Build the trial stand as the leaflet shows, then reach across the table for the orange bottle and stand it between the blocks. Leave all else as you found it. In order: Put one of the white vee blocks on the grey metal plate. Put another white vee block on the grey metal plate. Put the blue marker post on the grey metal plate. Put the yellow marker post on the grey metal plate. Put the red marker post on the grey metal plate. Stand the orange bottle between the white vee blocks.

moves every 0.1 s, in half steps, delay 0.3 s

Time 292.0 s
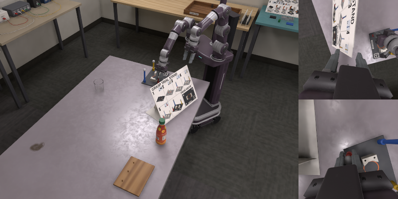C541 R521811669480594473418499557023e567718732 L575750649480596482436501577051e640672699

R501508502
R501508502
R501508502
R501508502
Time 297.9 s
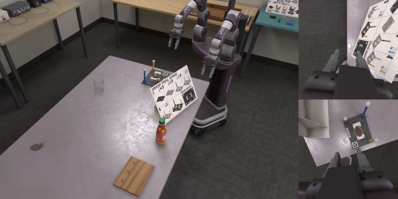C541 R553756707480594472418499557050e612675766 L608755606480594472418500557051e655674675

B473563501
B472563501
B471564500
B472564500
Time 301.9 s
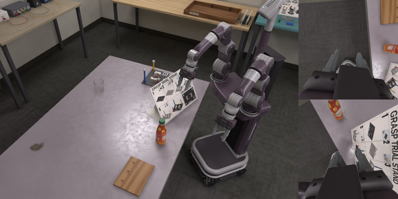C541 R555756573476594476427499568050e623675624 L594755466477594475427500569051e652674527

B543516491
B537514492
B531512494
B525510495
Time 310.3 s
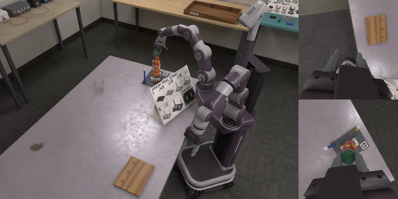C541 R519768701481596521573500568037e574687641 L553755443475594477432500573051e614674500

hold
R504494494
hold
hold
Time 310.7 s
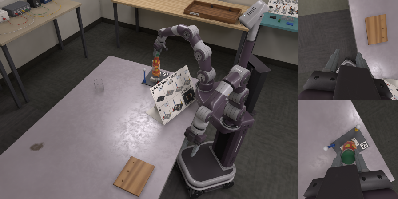C541 R519768701481596521573500568037e574687641 L553755443475594477432500573051e614674500

hold
hold
R502498499
R502502499
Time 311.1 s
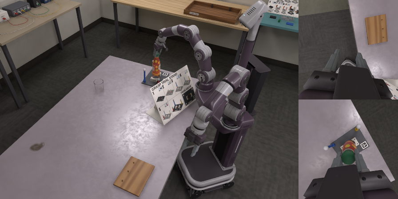C541 R519768701481596521573500568037e574687640 L553755443475594477432500573051e614674500

R501506497
R501506497
R502504499
R504504498
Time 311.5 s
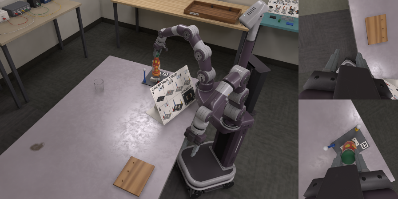C541 R519769701481596521573500568037e574687641 L553755443475594477432500573051e614674500

R504504498
R504504498
R504504498
R503506496
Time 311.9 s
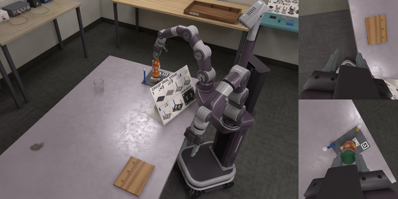C541 R519772701481596521573500568037e573688641 L553755443475594477432500573051e614674500

R503506496
R504504498
R504504498
R504504498
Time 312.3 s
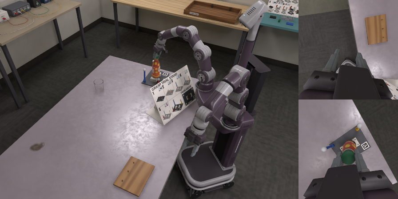C541 R519774701481596521573500568037e573689642 L553755443475594477432500573051e614674500

R502504499
R502504499
R504504498
R504504498
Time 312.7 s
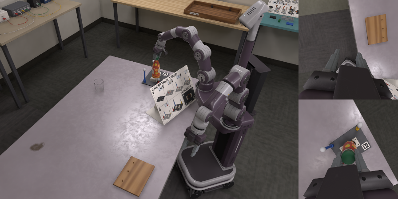C541 R519777701481596521573500568037e572690642 L553755443475594477432500573051e614674500

R503504496
R503504496
hold
R502494499
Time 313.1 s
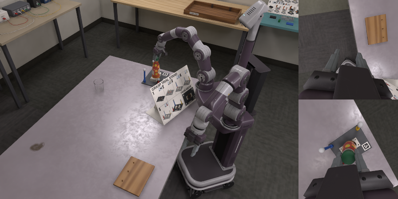C541 R519779701481596521573500568037e571690643 L553755443475594477432500573051e614674500

hold
hold
hold
hold
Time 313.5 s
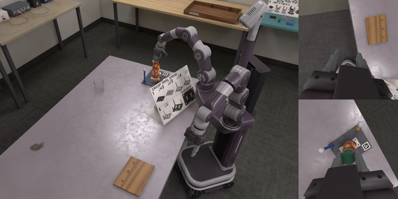C541 R519779701481596521573500568037e571690643 L553755443475594477432500573051e614674500

hold
R502498499501500502531
hold
hold
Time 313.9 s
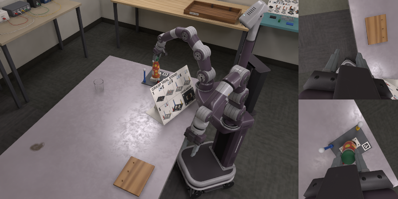C541 R519779701481596521573500568037e571691643 L553755443475594477432500573051e614674500

hold
R503496496
R509470491
R515442486
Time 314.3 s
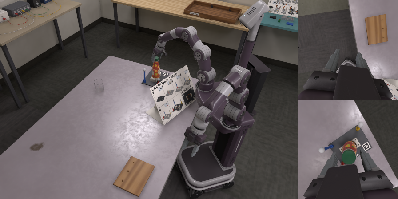C541 R519779701480596521573500568068e571690643 L553755443475594477432500573051e614674500

R521426479502500499500
R525422474503500501500
R534420466504500503500
R541420460504500505500
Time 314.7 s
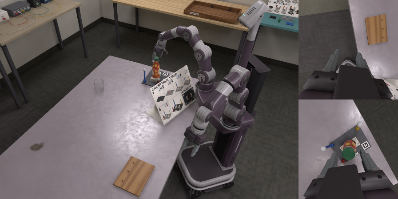C541 R520773699480596521573500568068e574687640 L553755443475594477432500573051e614674501

R544418457504500505500
R544422457504500505500
R528450471
R511482490
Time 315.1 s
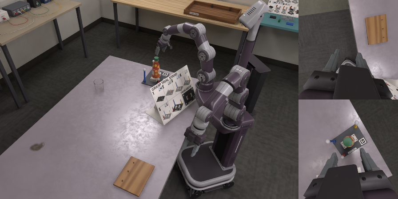C541 R525758693478595524573500568068e584679630 L553755443475594477432500573051e614674500

R503498501499500498500
R501500502
hold
hold
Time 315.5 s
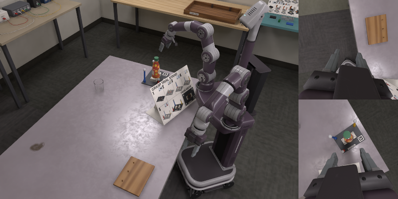C541 R532745686475593527573500568068e592675621 L553755443475594477432500573051e614674500

hold
hold
hold
hold
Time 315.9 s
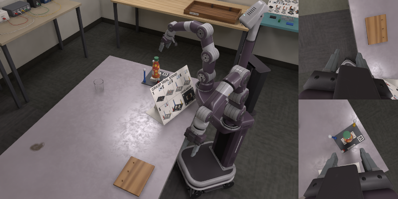C541 R532745686476593527573499568068e592675621 L553755443475594477432500573051e614674500

hold
hold
hold
hold
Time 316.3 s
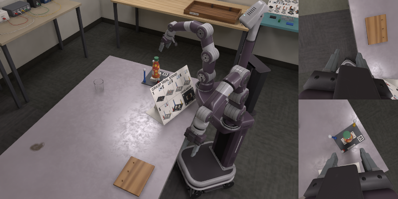C541 R532745686476593527573499568068e592675621 L553755443475594477432500573051e614674500

hold
hold
hold
hold
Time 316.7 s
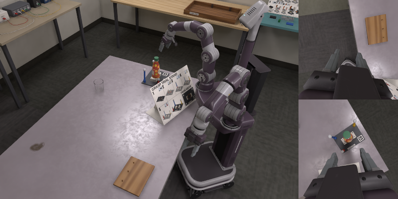C541 R532745686476593527573499568068e592675621 L553755443475594477432500573051e614674500

done
